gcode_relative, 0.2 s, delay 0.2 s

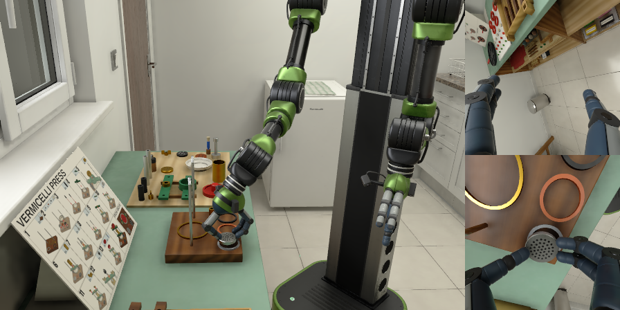R 653 9 52, 2 -1 -100, -96 27 -2, 36, tips 0 -26 129, 12 27 131, -12 27 131. L 473 365 168, 67 24 -70, -66 -24 -71, 126, tips 0 75 145, 12 -74 147, -12 -74 147. Base. Camera 1292 731 683, -62 -69 -37, -74 67 1

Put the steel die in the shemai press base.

T1 G91 G1 X-1.5 Y0.2 Z-5.4 A-0.3 B-0.2 C0.0 S21.4
